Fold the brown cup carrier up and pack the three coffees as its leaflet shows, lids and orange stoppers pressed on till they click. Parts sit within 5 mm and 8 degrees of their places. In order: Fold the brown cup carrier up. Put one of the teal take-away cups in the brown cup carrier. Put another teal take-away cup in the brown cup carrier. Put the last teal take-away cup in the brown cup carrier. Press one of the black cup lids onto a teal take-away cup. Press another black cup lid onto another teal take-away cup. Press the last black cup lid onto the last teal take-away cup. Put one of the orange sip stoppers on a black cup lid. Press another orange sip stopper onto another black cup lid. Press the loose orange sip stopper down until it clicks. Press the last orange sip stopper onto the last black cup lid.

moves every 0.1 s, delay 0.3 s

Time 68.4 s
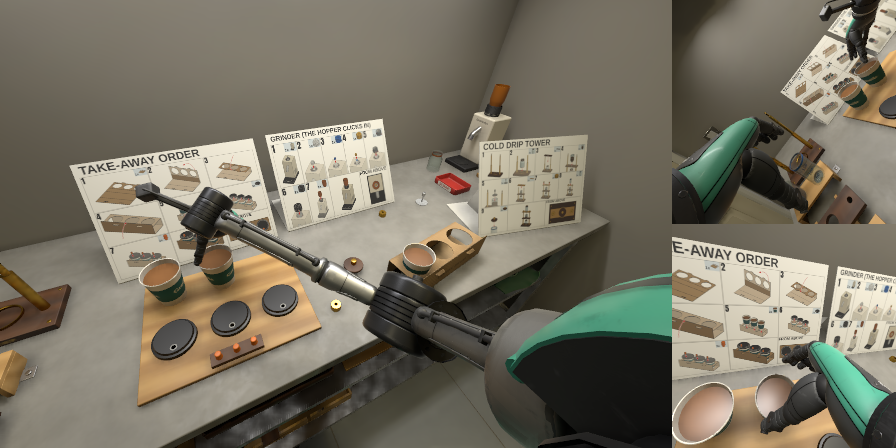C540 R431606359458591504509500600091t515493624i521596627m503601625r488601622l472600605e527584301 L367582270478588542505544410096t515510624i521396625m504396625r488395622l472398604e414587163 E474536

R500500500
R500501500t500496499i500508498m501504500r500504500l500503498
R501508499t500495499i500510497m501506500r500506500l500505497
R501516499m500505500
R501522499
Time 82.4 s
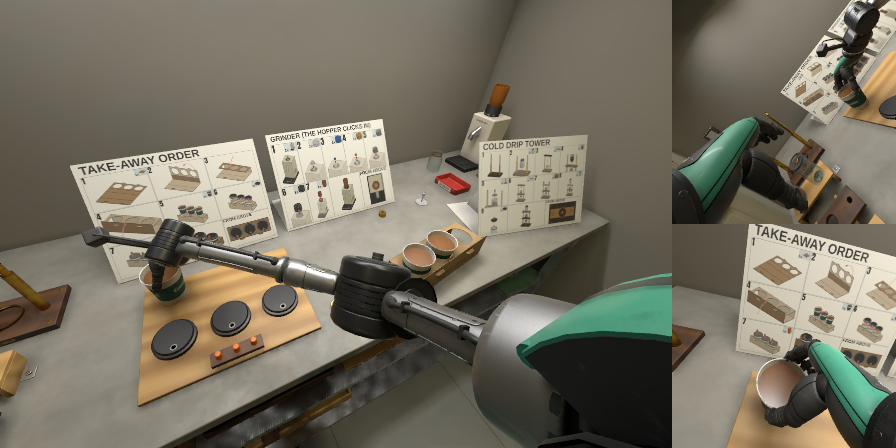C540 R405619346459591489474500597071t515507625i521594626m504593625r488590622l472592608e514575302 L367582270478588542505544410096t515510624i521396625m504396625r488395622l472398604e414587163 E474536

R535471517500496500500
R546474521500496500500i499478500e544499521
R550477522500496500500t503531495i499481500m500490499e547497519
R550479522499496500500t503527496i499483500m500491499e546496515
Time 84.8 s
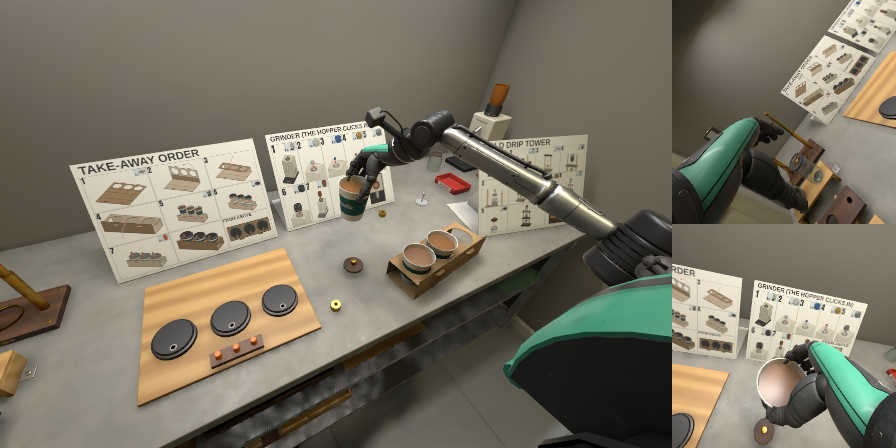C540 R517582384459591491479500598069t515508625i521593625m504592625r488588622l472589609e598555301 L367582270478588542505544410096t515510624i521396625m504396625r488395622l472398604e414587162 E474536

R557497507500512499500t503532494i499479500
R557499506500513500500t503529496i500482501m500491500
R557500505500514500500t503525497i500484501m500492500
R557503505500514500500t502523498i500485501e508471483
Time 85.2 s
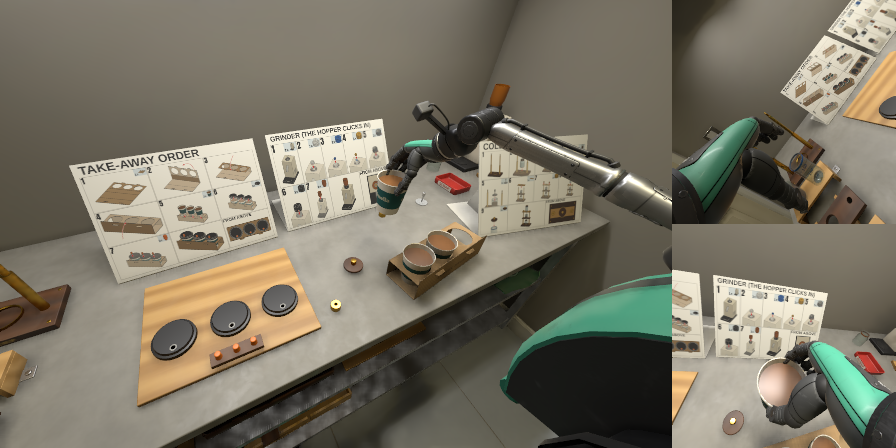C540 R540581388458591497493500600069t515509624i521593625m504592625r488588622l472589609e608544293 L367582270478588542505544410096t515510624i521396625m504396625r488395622l472398604e414587162 E474536

R557505504500514499500t502522498i499483501m500493500
R556509504500515499500
R555514503500515499500t502528496i499481500m500492499
R550521502500515500500t503533494i500479500m501491499
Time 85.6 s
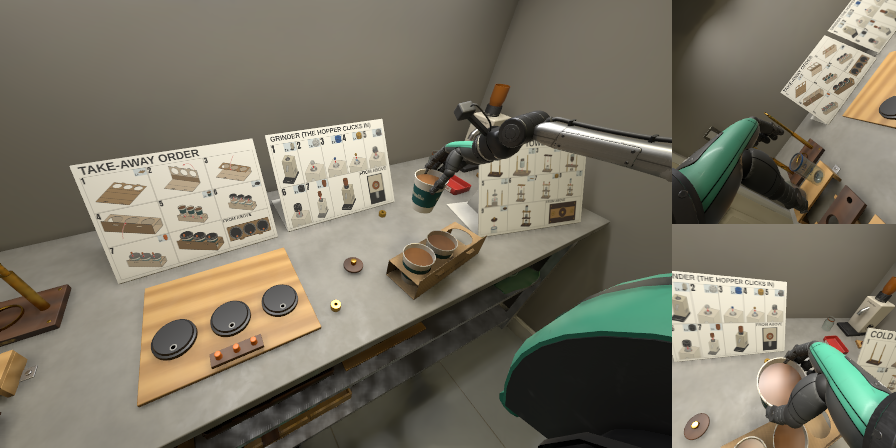C540 R563582390458591505512500599069t515509625i521594625m504592625r488588622l472589609e613529285 L367582270478588542505544410096t515510624i521396625m504396625r488395622l472398604e414587163 E474536

R544528501500513500500t503535493i500478499m501490499
R532530500500510499500
R518527500501506499500t503534494i499478500
R507518500t503532494i499479500
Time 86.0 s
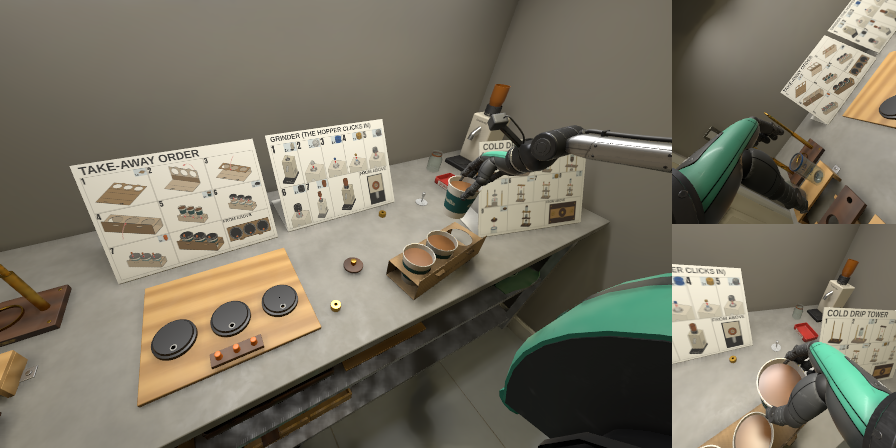C540 R585588392460591513533501594069t515508625i521592625m504591625r488588622l472589609e614524282 L367582270478588542505544410096t515510624i521396625m504396625r488395622l472398604e414587162 E474536

R502509499500501500500t502528496i499482501m500491500
Rt502525497i499484501m500492500
Rt502523497m500493500
Ri500483500
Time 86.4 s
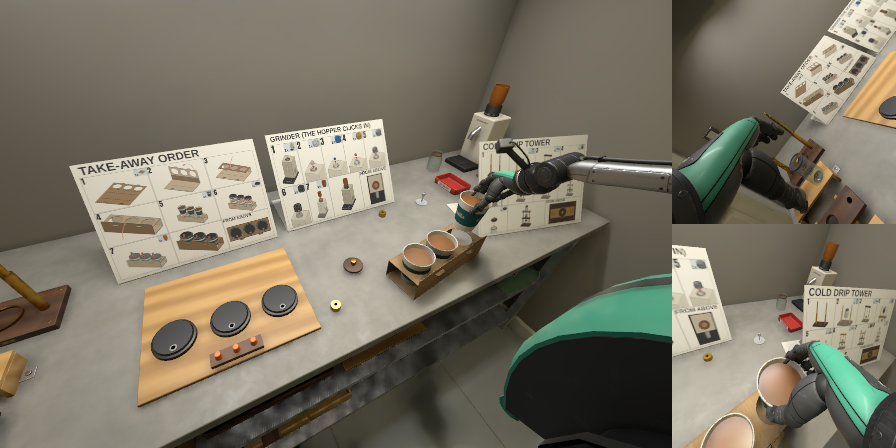C540 R595599393461591518542500591069t515509625i521593625m504592625r488588622l472589609e614526283 L367582270478588542505544410096t515510624i521396625m504396625r488395622l472398604e414587162 E474536

hold
Rt502524497i500482500m500492499
R498504499
R496513497
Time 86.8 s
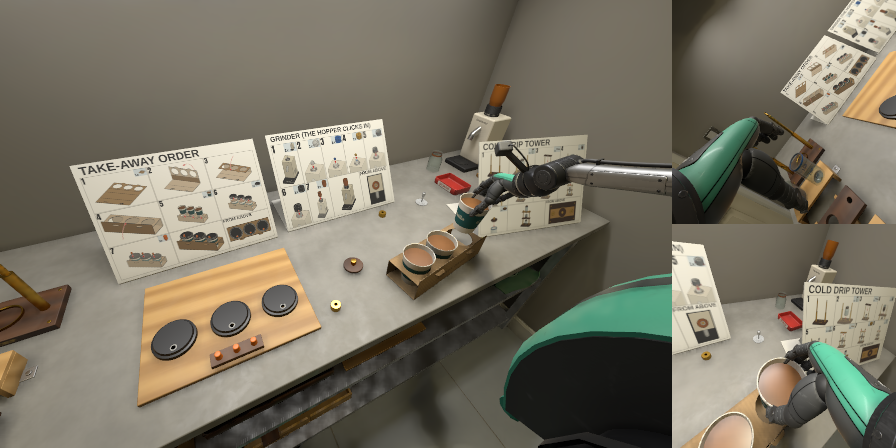C540 R595600393462591518542500591069t515509624i521593625m504592625r488588622l472589609e614526283 L367582270478588542505544410096t515510624i521396625m504396625r488395622l472398604e414587162 E474536

R495522497
R497527498
R500530499
R501531499
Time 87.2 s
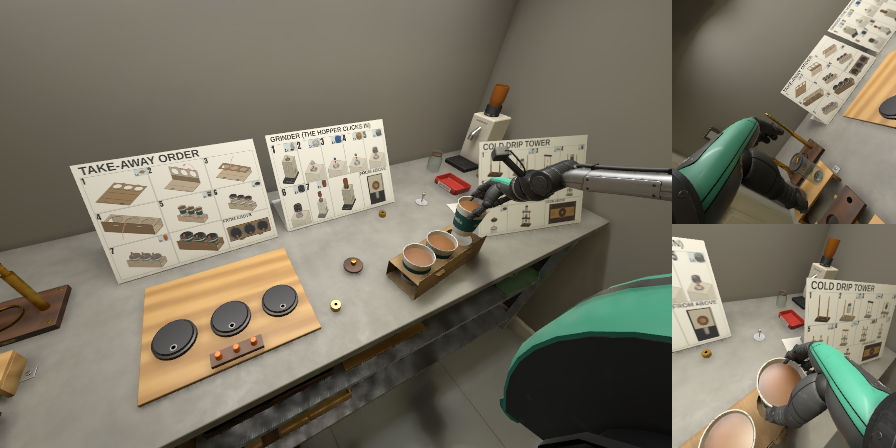C540 R594603392462591518542500591069t515508624i521593625m504592625r488588622l472589609e614527283 L367582270478588542505544410096t515510624i521396625m504396625r488395622l472398604e414587163 E474536

R501528500
R500524499
R500516499
R500507500
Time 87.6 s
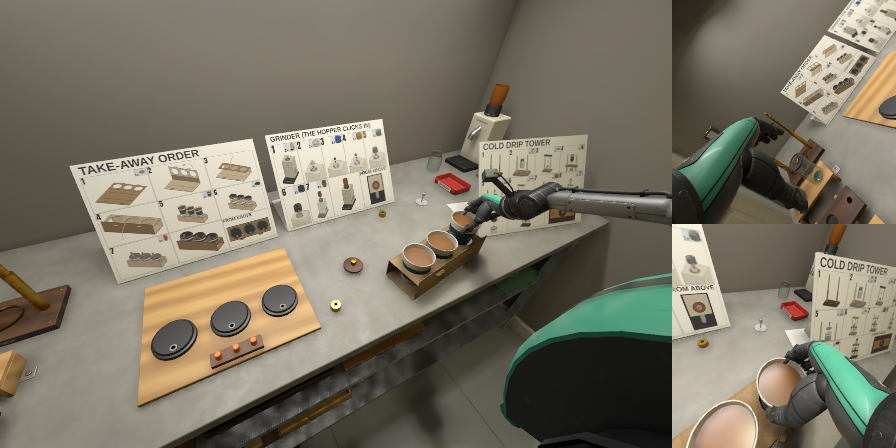C540 R593616392461591517542501591069t515508624i521593625m504592625r488588622l472589609e613533286 L367582270478588542505544410096t515510624i521396625m504396625r488395622l472398604e414587162 E474536

R500501500
hold
hold
R500501500
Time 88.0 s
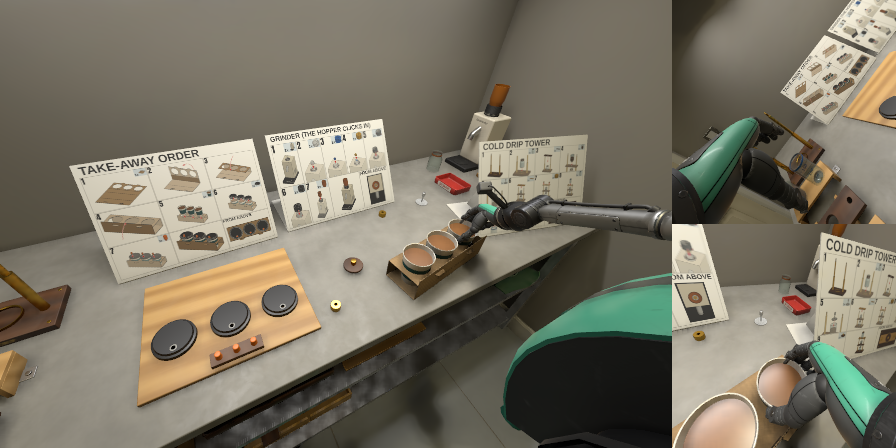C540 R593622392462591518542500591069t515508624i521593625m504592625r488588622l472589609e612538287 L367582270478588542505544410096t515510624i521396625m504396625r488395622l472398604e414587162 E474536

R500502500
R500502499
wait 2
R500502500t500518498i499488501m501495500
Rt500506500i500496501m500498500
